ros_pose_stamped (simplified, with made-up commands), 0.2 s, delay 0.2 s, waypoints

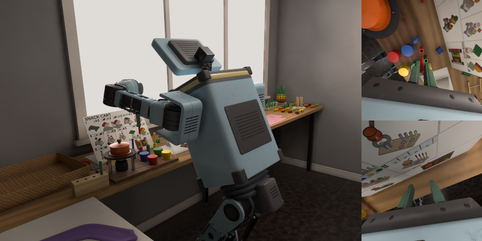R 448 -351 102, 0 0 -100, -24 -97 0, 40. L 561 79 219, -1 -1 -100, 79 -61 0, 11. Base. Camera -732 959 584, 71 -67 -22, -69 -72 -4
right_pose: {position: {x: 0.4482, y: -0.3507, z: 0.1019}, orientation: {x: -0.993, y: 0.119, z: 0.001, w: 0.001}}
right_gripper: {position: 0.0401}
left_pose: {position: {x: 0.5608, y: 0.0788, z: 0.2194}, orientation: {x: 0.897, y: 0.442, z: -0.005, w: 0.002}}
left_gripper: {position: 0.0112}
base: {forward: 0.0000, left: 0.0000, turn_left: 0.000}

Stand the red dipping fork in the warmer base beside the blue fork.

right_pose: {position: {x: 0.4486, y: -0.3503, z: 0.1020}, orientation: {x: -0.993, y: 0.119, z: 0.002, w: 0.000}}
left_pose: {position: {x: 0.5610, y: 0.0792, z: 0.1876}, orientation: {x: 0.899, y: 0.439, z: -0.003, w: -0.001}}
left_gripper: {position: 0.0093}
base: {forward: 0.0001, left: 0.0002, turn_left: 0.000}
